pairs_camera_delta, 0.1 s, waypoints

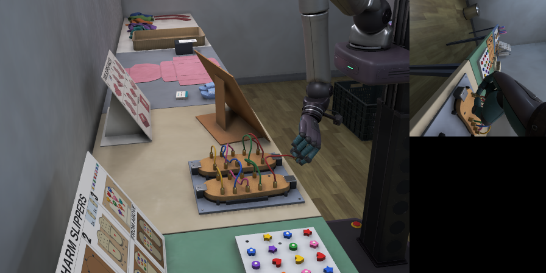R 261 74 1264, -59 78 22, 19 39 -90, 0, tips 17 35 106, 19 55 109, 6 45 63, -10 42 56, -22 42 51. Base. Camera 689, -4 -91 -42

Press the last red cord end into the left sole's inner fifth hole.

position x=+13 y=-13 z=+7 rotation rx=-2.1 ry=-5.9 rz=+10.5 grip=+1 thumb thumb_x=+3 thumb_y=+17 thumb_z=-9 index index_x=+3 index_y=-16 index_z=-11 middle middle_x=+0 middle_y=+0 middle_z=+0 ring ring_x=+0 ring_y=+0 ring_z=+0 little little_x=+1 little_y=-2 little_z=+1 | base forward=+0 left=+0 turn_left=+0.0
